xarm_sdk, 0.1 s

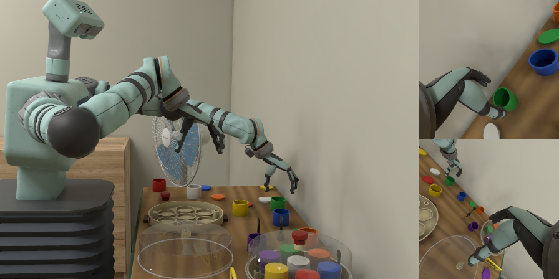R 422 -277 1108, 0 0 -100, 100 0 0, 81, tips 13 -10 103, 18 89 104, 3 90 105. L 692 -1 923, 0 0 -100, -98 19 0, 65, tips 13 -2 104, 18 -79 106, 4 -79 105. Base. Camera 348 -1365 1330, 9 98 -18, 100 -9 2
right.set_servo_cartesian([421.9, -277.4, 1107.6, -179.9, -0.1, 90.0])
right.set_gripper_position(850)
right.move_thumb(12.6, -10.3, 103.3)
right.move_index(17.8, 89.0, 104.3)
right.move_middle(3.4, 89.6, 105.3)
left.set_servo_cartesian([691.6, -1.0, 923.4, 179.8, -0.2, -100.8])
left.set_gripper_position(682)
left.move_thumb(12.9, -1.6, 104.5)
left.move_index(17.7, -79.2, 105.8)
left.move_middle(3.5, -78.6, 105.1)
base.move(0.0, 0.0, 0.0)

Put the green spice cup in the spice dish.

right.set_servo_cartesian([421.8, -277.2, 1107.6, -179.8, -0.1, 90.0])
left.set_servo_cartesian([692.1, -1.2, 921.7, 180.2, -0.1, -100.8])
left.set_gripper_position(690)
left.move_thumb(13.0, 0.1, 104.6)
left.move_index(17.7, -78.4, 105.5)
left.move_middle(3.5, -78.2, 105.1)
